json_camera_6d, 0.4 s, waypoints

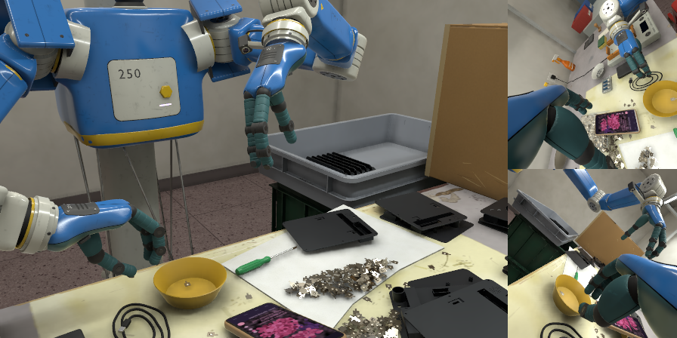R -160 129 615, 38 76 52, 76 -58 29, 17, tips 16 33 123, 21 64 124, 4 67 125. L 31 -31 616, 19 95 25, 41 -30 86, 96, tips 15 13 123, 21 -106 124, 4 -106 125. Base. Camera 1155, 0 -94 -33
{"right": {"position": [-0.160, 0.129, 0.615], "rotation": [-0.525, -0.284, 0.803, 0.760, -0.581, 0.291], "gripper": 0.017, "thumb": [0.016, 0.033, 0.123], "index": [0.021, 0.064, 0.124], "middle": [0.004, 0.067, 0.125]}, "left": {"position": [0.031, -0.031, 0.616], "rotation": [-0.892, 0.060, 0.448, 0.411, -0.303, 0.860], "gripper": 0.096, "thumb": [0.015, 0.013, 0.123], "index": [0.021, -0.106, 0.124], "middle": [0.004, -0.106, 0.125]}, "base": [0.000, 0.000, 0.000]}

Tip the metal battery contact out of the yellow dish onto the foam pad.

{"right": {"position": [-0.147, 0.159, 0.644], "rotation": [-0.508, -0.290, 0.811, 0.769, -0.578, 0.275], "gripper": 0.014, "thumb": [0.015, 0.037, 0.123], "index": [0.021, 0.061, 0.125], "middle": [0.004, 0.064, 0.124]}, "left": {"position": [0.031, -0.031, 0.616], "rotation": [-0.892, 0.060, 0.447, 0.411, -0.303, 0.860], "gripper": 0.096, "thumb": [0.015, 0.013, 0.122], "index": [0.021, -0.106, 0.124], "middle": [0.004, -0.106, 0.125]}, "base": [-0.001, 0.000, 0.001]}
